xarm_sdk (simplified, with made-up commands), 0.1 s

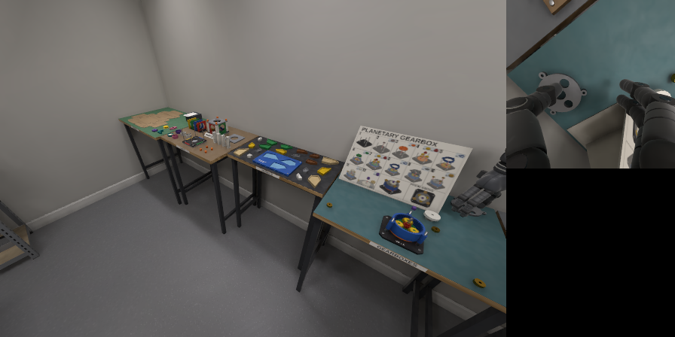R 498 -1008 58, -1 1 -100, -7 100 2, 100, tips 0 -62 177, 15 60 178, -15 60 178. Base. Camera 140 -27 614, 82 -15 -56, -18 -98 -1
arm.set_servo_cartesian([497.7, -1008.5, 57.9, 179.1, -0.3, -175.8])
arm.set_gripper_position(556)
arm.move_thumb(0.0, -61.9, 176.7)
arm.move_index(15.2, 60.4, 178.3)
arm.move_middle(-15.2, 60.0, 178.1)
base.move(0.0, 0.0, 0.0)

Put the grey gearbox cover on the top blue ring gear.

arm.set_servo_cartesian([507.2, -1028.1, 52.5, 179.6, 0.0, -183.8])
arm.set_gripper_position(553)
arm.move_thumb(0.0, -62.3, 176.7)
arm.move_index(15.2, 60.0, 178.4)
arm.move_middle(-15.2, 59.7, 178.1)
